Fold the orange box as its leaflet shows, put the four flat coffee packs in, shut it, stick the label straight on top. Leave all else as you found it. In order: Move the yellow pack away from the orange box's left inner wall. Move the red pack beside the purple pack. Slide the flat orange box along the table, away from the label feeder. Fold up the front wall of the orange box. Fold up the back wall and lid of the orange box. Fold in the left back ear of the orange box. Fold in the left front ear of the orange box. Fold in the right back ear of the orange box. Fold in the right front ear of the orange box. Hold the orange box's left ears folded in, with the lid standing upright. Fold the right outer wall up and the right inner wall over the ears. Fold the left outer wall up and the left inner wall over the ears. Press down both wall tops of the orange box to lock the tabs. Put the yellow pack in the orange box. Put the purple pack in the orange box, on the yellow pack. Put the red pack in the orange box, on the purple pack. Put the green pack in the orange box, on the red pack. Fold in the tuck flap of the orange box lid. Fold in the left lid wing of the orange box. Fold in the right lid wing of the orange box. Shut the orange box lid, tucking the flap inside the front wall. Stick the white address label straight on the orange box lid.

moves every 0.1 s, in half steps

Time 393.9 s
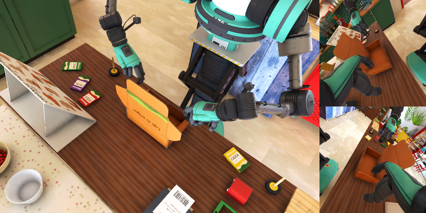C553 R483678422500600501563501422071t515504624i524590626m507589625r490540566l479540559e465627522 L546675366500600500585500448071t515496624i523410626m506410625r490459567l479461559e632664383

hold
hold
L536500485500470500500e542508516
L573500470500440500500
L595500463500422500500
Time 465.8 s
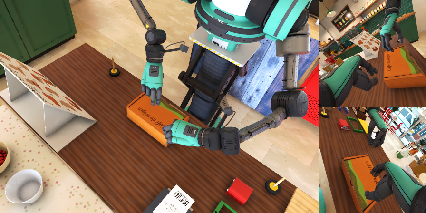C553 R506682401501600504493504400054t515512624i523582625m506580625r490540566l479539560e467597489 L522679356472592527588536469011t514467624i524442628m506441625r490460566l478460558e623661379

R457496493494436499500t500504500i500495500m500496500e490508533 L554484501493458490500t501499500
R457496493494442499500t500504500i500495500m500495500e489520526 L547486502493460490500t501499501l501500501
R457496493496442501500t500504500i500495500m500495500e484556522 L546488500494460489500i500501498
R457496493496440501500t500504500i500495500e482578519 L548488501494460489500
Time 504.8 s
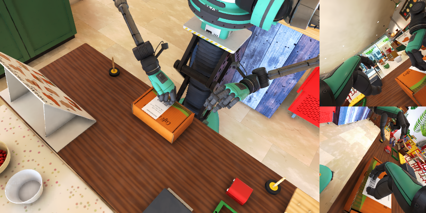C553 R515695407500600499576499435029t515524624i523569626m506568625r490540566l478539560e465618494 L556668379437564457553577536067t515494624i524412625m506412625r490460566l478461560e671612409

R492498493t500501500
R484480482
R469474463
R460480450
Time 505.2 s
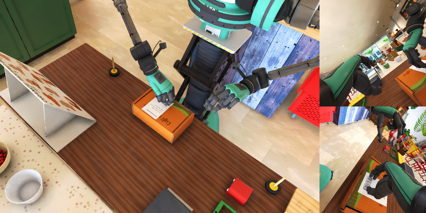C553 R512692404500600500576500435028t515525624i523569626m506568625r490540566l478539560e465618493 L556669379437564457553577536068t515495624i524412625m506412625r490460566l478461560e671612409

R454492447e517514472
R453496445e522512466
R465504461
R484514482
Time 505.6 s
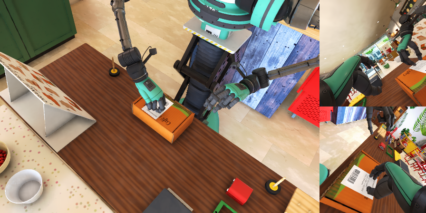C553 R504691394500600500576500435028t515525624i523569626m506568625r490540566l478539560e469621487 L556669379437564457553577536068t515495624i524412625m506412625r490460566l478461560e671612409

R499522498
R501522502
R500514500
R498512501
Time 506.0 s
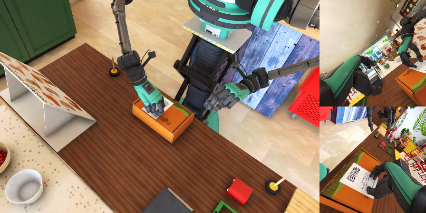C553 R503694393500600500576500435028t515525624i523569626m506568625r490540566l478539560e470623486 L556669379437564457553577536068t515495624i524412625m506412625r490460566l478461560e671612409

hold
hold
R498468504500502500500t499499501m500501501
R496428511500508497500t499495501i500503500m500504501
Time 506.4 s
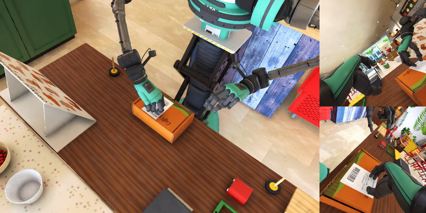C553 R503693394500600500576501435028t515525624i523569626m506569625r490540566l478539560e469622486 L556669379437564457553577536068t515495624i524412625m506412625r490460566l478461560e671612409

R480414530500528493500t500495500i500504500m500505500e464442555
R465438557504550489500t500498500i500502500m500501500e456438584
R453462574506564485500t500495500i500505500m500505500e459440594
R452474575505568484500t500498500i500502500m500502500e468444600 Le500500500
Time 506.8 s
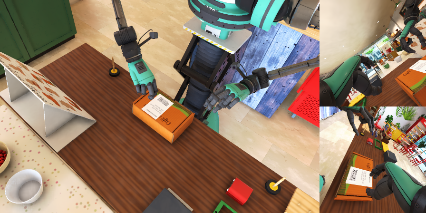C553 R496679405508600500547496412039t515520625i523574626m506574626r490540566l478539560e462610501 L556669379437564457553577536068t515495624i524412625m506412625r490460566l478461560e671612409

R452480575505568484500t500493500i500507500m500507500e480444593
R453484574507568482500t500499500i500501500m500501500e488452593
R455482572507568482500t500494500i500506500m500505500e491472597
R453480574505568484500t500499500i500501500m500501500e494496600
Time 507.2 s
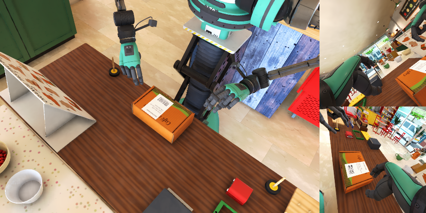C553 R487675419519598495501495400048t515515625i523579626m506578626r490540566l478539560e458601521 L556669379437564457553577536068t515495624i524412625m506412625r490460566l478461560e671612409

R453484576508568484500t500493500i500507500m500507500e498510602
R453482571506564485500t500489500i500510500m500511500e503518593
R470490546506542491500t500489500i500511500m500511500e503518560
R486494518e501512522
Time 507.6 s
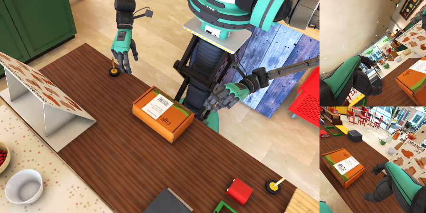C553 R480672431525596489465499406070t514505625i524589626m506589626r490540566l478539560e459604539 L556668379437564457553577536068t515495624i524412625m506412625r490460566l478461560e671612409

hold
hold
hold
hold
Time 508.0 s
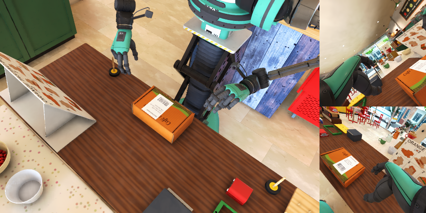C553 R480672431524597491465500406073t514503625i524591626m506591626r490540566l478539560e458605539 L556669379437564457553577536068t515495624i524412625m506412625r490460566l478461560e671612409

hold
hold
R498500501
L500500500
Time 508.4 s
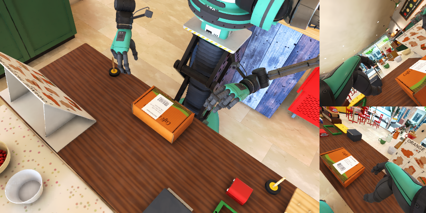C553 R480672431524597491465500406073t514503625i524591626m506591626r490540566l478539560e458605539 L556669379437564457553577536068t515495624i524412625m506412625r490460566l478461560e671612409

hold
hold
hold
hold
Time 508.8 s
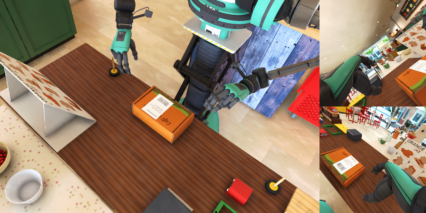C553 R480672431524597491465500406073t514503625i524591626m506591626r490540566l478539560e458605540 L556669379437564457553577536068t515495624i524412625m506412625r490460566l478461560e671612409

done
